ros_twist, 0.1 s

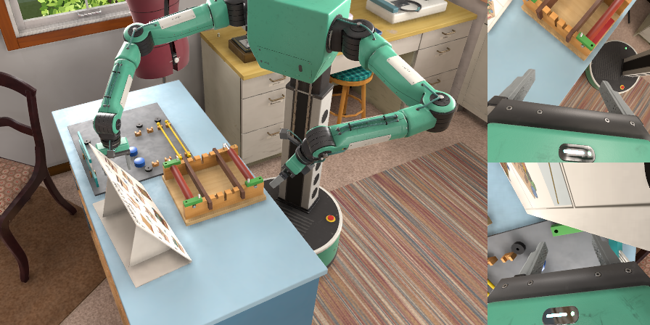R 706 -372 67, 0 0 -100, 82 -57 0, 76. L 562 245 237, -2 -53 -85, -100 4 1, 110. Base. Camera 1602 760 1267, -64 -41 -65, -54 84 0

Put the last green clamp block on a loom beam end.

right_twist: {linear: {x: 0.003, y: 0.001, z: -0.112}, angular: {x: 0.00, y: 0.00, z: 0.00}}
right_gripper: {position: 0.076}
left_twist: {linear: {x: 0.000, y: 0.000, z: 0.000}, angular: {x: 0.00, y: 0.00, z: 0.00}}
left_gripper: {position: 0.110}
cmd_vel: {linear: {x: 0.000, y: 0.000}, angular: {z: 0.00}}
